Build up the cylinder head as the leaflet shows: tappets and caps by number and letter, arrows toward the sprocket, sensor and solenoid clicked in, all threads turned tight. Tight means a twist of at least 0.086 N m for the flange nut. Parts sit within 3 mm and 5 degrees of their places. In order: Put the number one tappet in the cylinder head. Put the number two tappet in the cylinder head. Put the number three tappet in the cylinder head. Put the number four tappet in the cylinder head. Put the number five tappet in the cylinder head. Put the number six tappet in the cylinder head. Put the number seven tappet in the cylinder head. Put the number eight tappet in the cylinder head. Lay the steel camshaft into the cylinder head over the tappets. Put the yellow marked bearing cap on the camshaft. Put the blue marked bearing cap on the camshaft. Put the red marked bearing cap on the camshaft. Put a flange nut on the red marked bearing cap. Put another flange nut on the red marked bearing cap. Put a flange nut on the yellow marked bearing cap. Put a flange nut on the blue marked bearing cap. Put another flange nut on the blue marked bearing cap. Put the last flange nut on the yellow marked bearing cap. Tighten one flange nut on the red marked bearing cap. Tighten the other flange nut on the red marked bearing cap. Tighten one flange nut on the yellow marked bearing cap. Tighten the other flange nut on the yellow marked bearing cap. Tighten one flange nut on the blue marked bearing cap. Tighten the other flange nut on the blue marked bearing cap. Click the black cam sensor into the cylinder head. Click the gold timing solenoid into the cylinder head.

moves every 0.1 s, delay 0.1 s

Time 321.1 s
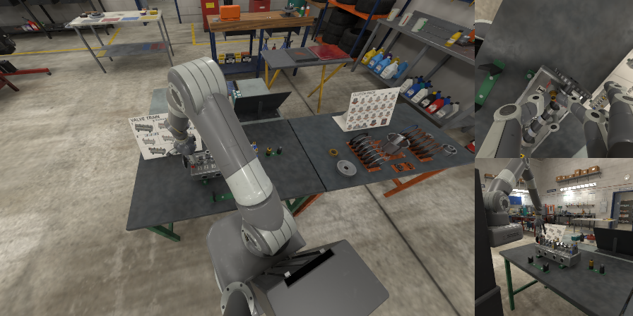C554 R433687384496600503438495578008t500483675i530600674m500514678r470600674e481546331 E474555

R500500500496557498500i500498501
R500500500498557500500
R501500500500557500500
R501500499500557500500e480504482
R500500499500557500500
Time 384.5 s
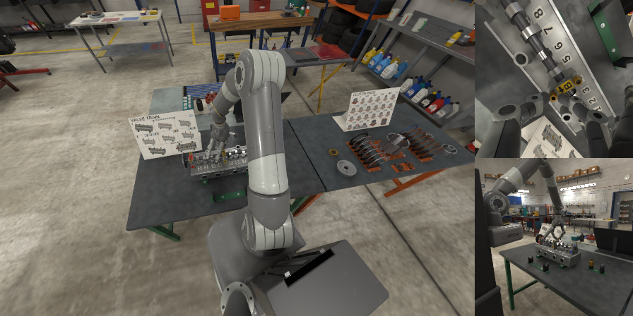C554 R479687407500600500462500407013t500481676i530624657m500517678r470624657e514547347 E474555

R499500500500518500500m500496500
R499500500500543500500m500496500e482497494
R499500500500555500500t500503499m500498499
R500500500500558500500t500506498i500496503m500494497r500496503
R501500501500557500500t500509497i500493506m500490495r500493506
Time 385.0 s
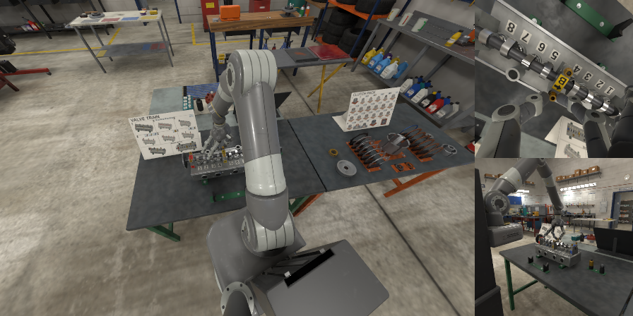C554 R479687407500600500416500445012t500480676i530624657m500515678r470624657e510547345 E474555

R500500501500557500500t500509497i500492506r500492506
R500499500500557500500i500492506m500489496r500492506
R500499500500557500500t500507498i500492506r500492506
R500499500500557500500i500492505r500492505
R500499500500558500500i500492505r500492505
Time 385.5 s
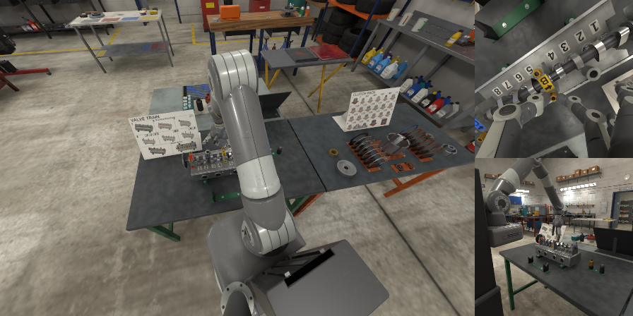C554 R479687408500600500414500551009t500482675i530613666m500514678r470613666e499546342 E474555

R501500500500558500500i500492505r500492505e476503492
R501500500500557500500i500492504r500492505
R501500500500557500500i500492504r500492504
R501499500500557500500i500493504r500492504
R501499500500557500500r500493504
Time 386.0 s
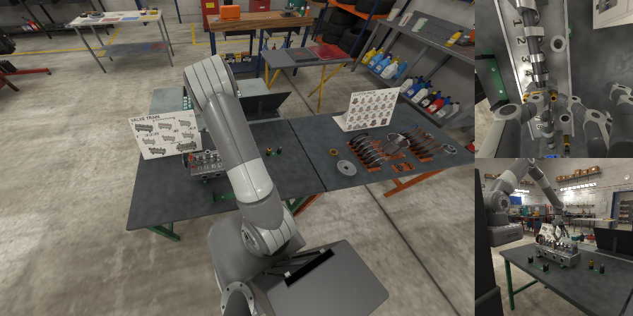C554 R479687408500600500508500600009t500482675i530601673m500514678r470601673e487548338 E474555

R501500499500557500500i500496503
R501500499500557500500i500496502
R501500499500557500500
R500499499500557500500
R500500499500557499500
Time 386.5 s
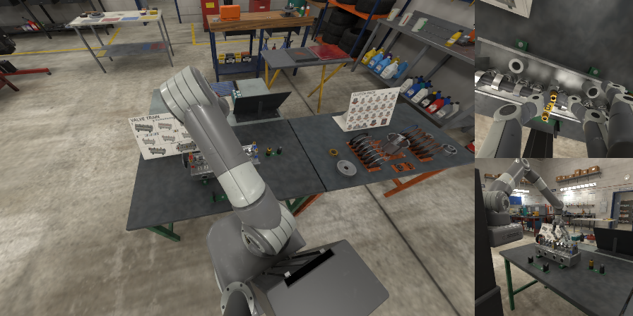C554 R479687408499600500593501536009t500482676i530595676m500514678r470595676e475552333 E474555

R500500499500557499500e471517490
R500500499500557500500
R500500499500558500500
R500500499500556500500t500506498m500491496
R500500500500538500500t500502499m500496499
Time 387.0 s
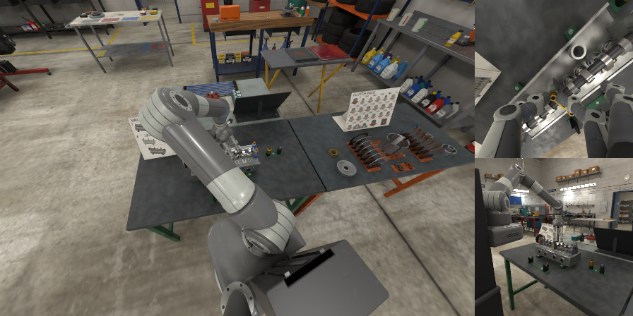C554 R479687407500600500574500432009t500482676i530595676m500514678r470595676e460562328 E474555

R500499500500516500500t500499500m500501500
R500499500500504500500t500498500m500502500
Rt500497500m500503500
Rt500497500
Rm500502500
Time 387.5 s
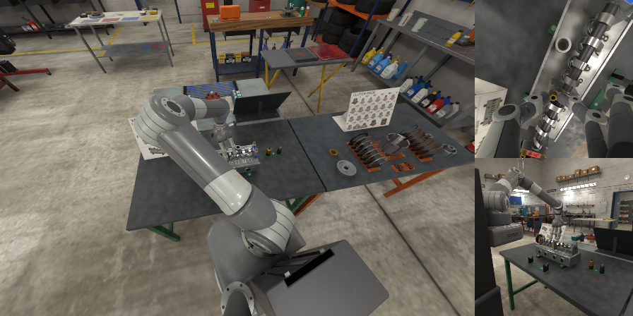C554 R479687407500600500554500416014t500479676i530595676m500517678r470595676e456565327 E474555

R501500500500499500500t500499500i500514493m500502500r500513493
R501500500500480500500i500517491m500502500r500517491
R500500500500456500500i500517490m500502500r500517490
R501499501500445500500i500516489r500515489
R501498500500442500500i500514490r500511491
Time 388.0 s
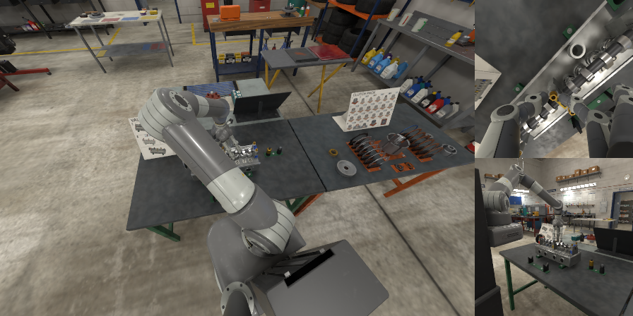C554 R479687407500600500585500447018t500478676i530611667m500519678r470612667e460562328 E474555

R500499500500442500500i500510492r500511491
R500500500500443500500i500505496
R500500501500443500500i500503497
R500499501500443500500
R500499500500443500500i500502498
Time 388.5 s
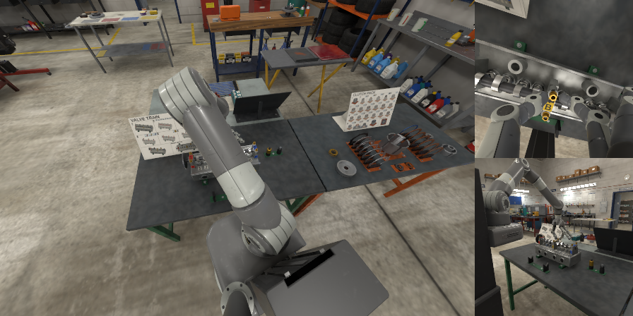C554 R479687408500600500584500554019t500478676i530624658m500520678r470624657e474553333 E474555

R500500500500443500500
R500500500500443500500e521494507
R499500500500443500500
R499500499499443500500
R500499500499443500500
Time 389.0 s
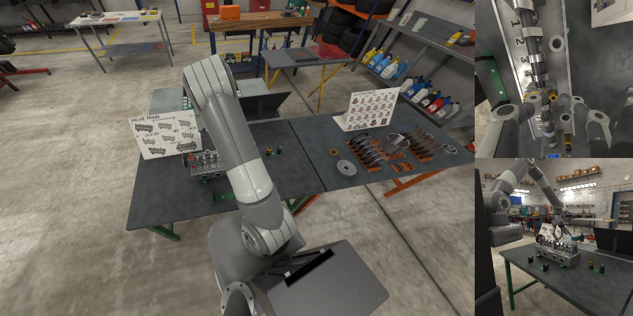C554 R479686408500600500489500599019t500478676i530625656m500520678r470624657e486548337 E474555

R500499501500442500500
R500500500500443500500
R500501499500443500500
R500500499500443500500
R500500499499443500500
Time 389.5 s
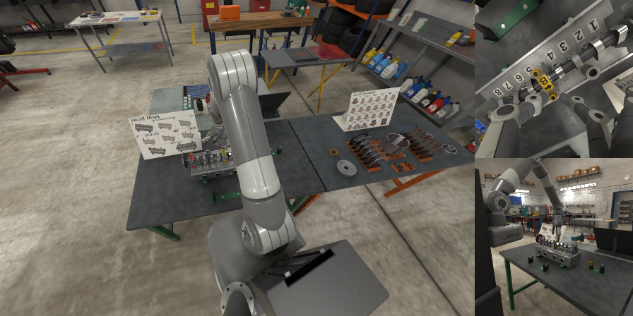C554 R479686408500600501406500533019t500478676i530625656m500520678r470624657e499546341 E474555

R500500500499443500500t500503500m500497500e517501506
R500500500500443500500t500505500m500495500
R500500499500443500500t500505500m500495500
R501501499500444500500t500502500m500495500
R500501500500446500500t500499500m500495500
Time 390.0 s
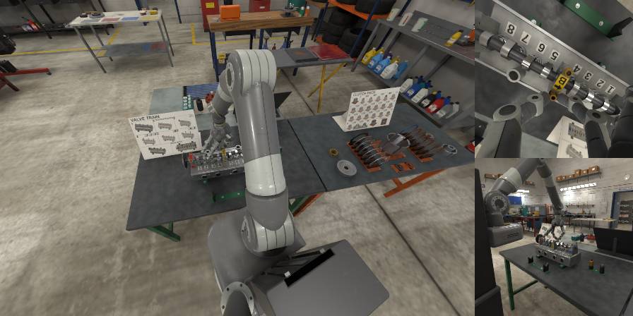C554 R479686407500600500429500430012t500481676i530625656m500516678r470624657e509546345 E474555

R500501500500461500500t500503499i500498501m500496498
R500501500500483500500t500507497i500494505m500492496r500495504
R500501500500512500500t500510497i500493506m500490495r500493506
R500500500500539501500i500492506r500492506
R500500500500553500500i500492506m500490496r500492506
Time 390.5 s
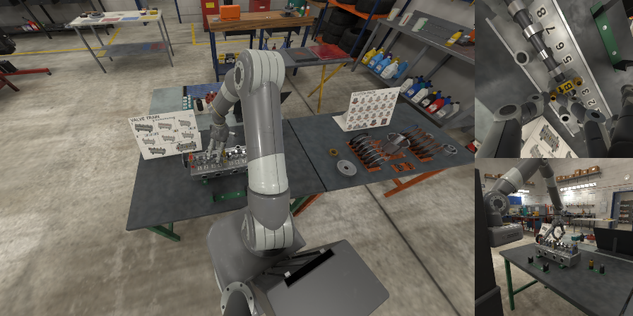C554 R479687407500600500452500412008t500482676i530619661m500514677r470619661e514547347 E474555

R499500500500557500500t500507497i500492506r500492506
R499500500500558500500i500492505r500492505
R500500500500558500500i500492505r500492505e478498493
R500500500500558500500i500492505r500492505
R500500500500557500500i500492505r500492505
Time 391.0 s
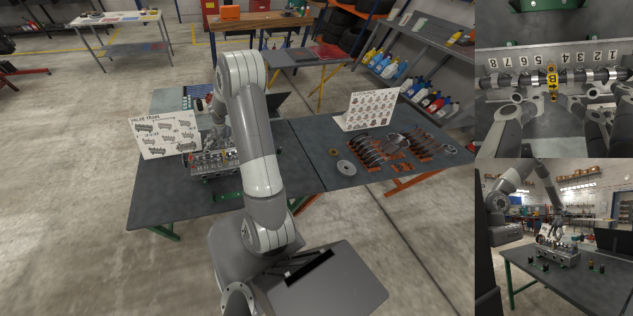C554 R479687407500600500400500504008t500483675i530607669m500514678r470607669e503547343 E474555

R500499500500557500500i500492505r500492505
R500499500500557500500i500491504r500492504
R501500500500558500500
R501500500500558500500e477504492
R501499500500557500500i500499501r500497501
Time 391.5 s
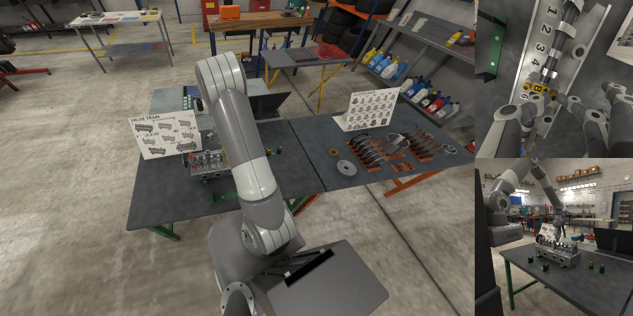C554 R479687408500600500460500592008t500483675i530595676m500514678r470597675e492547340 E474555

R501499500500557500500
R501500500500557500500
R501500500500557500500
R501499499501557500500
R501500499501557500500
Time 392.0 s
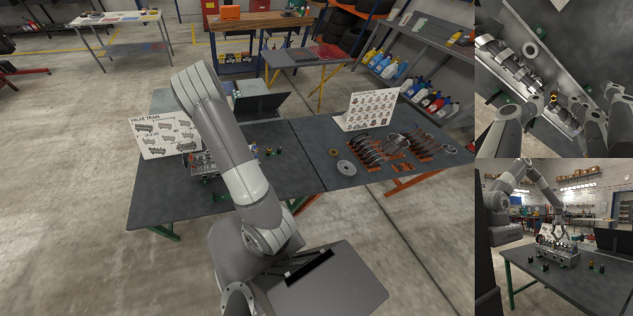C554 R479687408500600500565500576008t500483675i530595676m500514678r470594676e480550336 E474555

R501500499500557500500
R500499499500557500500e472515491
R500499499500558500500
R500500499500558500500
R500500499500557500500
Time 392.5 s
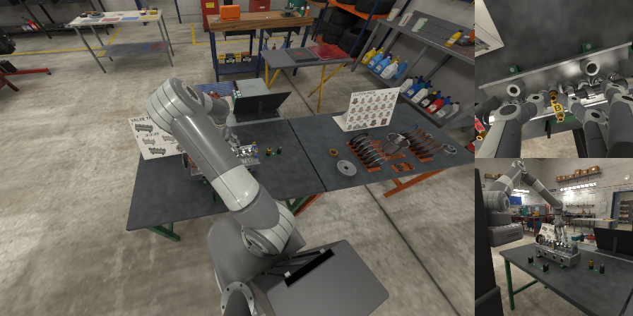C554 R480687407500600500597500475008t500482675i530595676m500514678r470594676e466557330 E474555

R500499499500557500500
R500499499500543500500t500503499m500495498
R500500499500520500500t500499500m500501500
R500500500500506500500t500498500m500502500
Rt500497500m500503500
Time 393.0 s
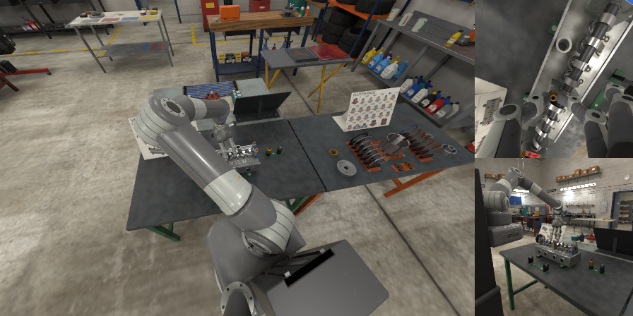C554 R479687407500600501554501416011t500481676i530595676m500515678r470594676e456565327 E474555

Rt500497500m500503500
hold
Rt500499500i500513493m500502500r500514493
R501499500500484500500i500519490m500502500r500520489
R501499500500461500500i500523486r500520488
R501499500500447500500r500516489
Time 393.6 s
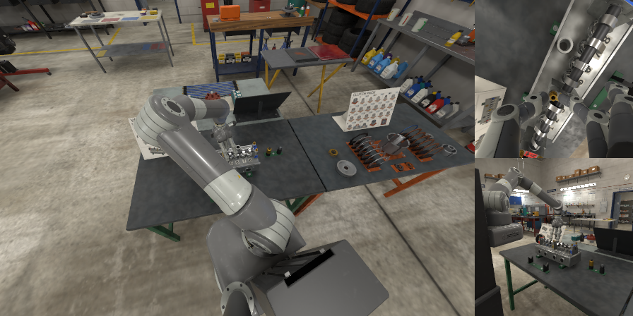C554 R479687407500600500562500422017t500478676i530605671m500519678r470605671e457564327 E474555

R501499501500443500500i500509492r500512491
R500499501500442500500i500507494r500508493
R499499500500442500500r500504496
R500499500500443500500r500502498
R500500500500443500500i500501499
